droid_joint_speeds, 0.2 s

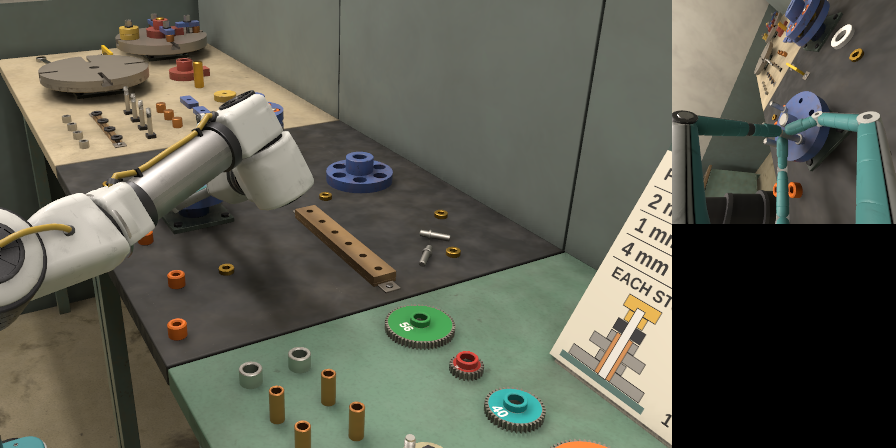R joints 10 43 -20 110 109 -72 109, 429 -57 81, -6 94 -33, 2 -33 -94, 7, tips 0 -10 165, 9 3 166, -9 3 167. Torso joints 437. Base. Camera 101 -1110 524, 44 79 -44, 88 -48 1

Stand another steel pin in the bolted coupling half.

[0.00, 0.03, 0.02, 0.05, 0.02, 0.00, 0.04, 0.95, 0.000, -0.010, 0.000, 0.016, 0.006, 0.007, -0.016, 0.005, 0.006, 0.000, 0.000, 0.000, 0.00]
